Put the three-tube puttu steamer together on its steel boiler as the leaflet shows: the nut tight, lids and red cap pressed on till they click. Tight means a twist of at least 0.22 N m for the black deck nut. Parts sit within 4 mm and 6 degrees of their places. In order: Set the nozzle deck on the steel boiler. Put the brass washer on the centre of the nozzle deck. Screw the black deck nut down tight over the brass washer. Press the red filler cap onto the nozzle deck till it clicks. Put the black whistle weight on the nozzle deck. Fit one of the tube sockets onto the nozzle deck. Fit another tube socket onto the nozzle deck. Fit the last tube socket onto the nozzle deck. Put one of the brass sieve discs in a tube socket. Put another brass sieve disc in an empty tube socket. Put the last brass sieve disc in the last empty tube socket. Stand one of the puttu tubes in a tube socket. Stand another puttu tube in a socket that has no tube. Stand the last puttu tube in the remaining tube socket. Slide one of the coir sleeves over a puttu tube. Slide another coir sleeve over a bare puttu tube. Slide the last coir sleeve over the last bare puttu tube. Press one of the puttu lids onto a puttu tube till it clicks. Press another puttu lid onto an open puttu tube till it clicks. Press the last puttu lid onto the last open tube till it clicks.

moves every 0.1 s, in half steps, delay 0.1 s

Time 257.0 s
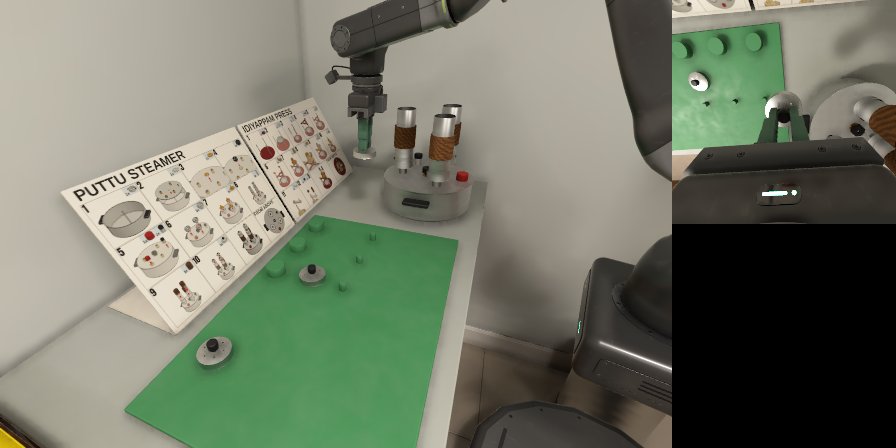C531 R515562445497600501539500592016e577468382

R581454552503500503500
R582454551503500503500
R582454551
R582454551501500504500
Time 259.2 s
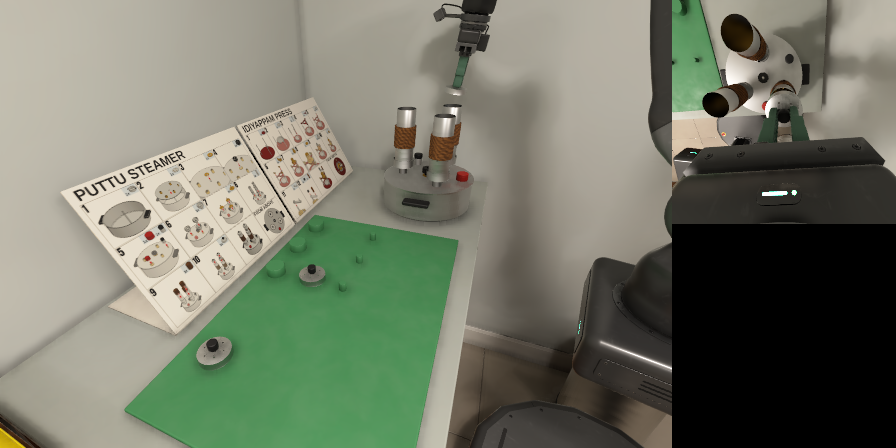C531 R579535488488599506539500592016e607463395

R500496494
hold
hold
R501516497
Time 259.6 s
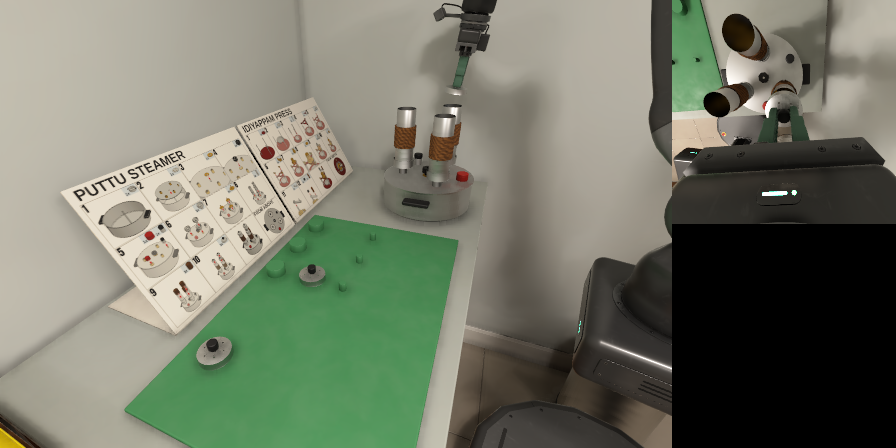C531 R579535487488599506539500592016e607462394

R500534496
R500536496
R501526497
R497514499
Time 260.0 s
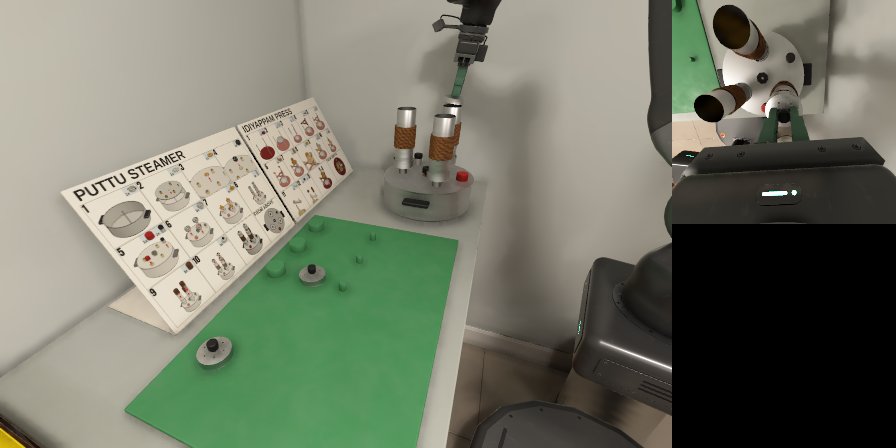C531 R579541487488599505539500592016e606463395

R494504500
R493502498499500496500
R497504497496500489500
R501508497493500483500
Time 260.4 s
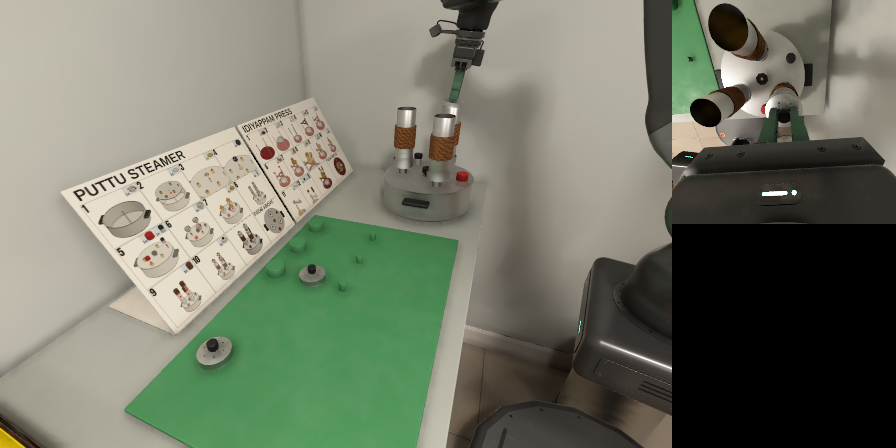C531 R578544488489599505539500592016e605464397

R501508497493502483500
R501508497496500489500
R502508495
R501504497500500500500
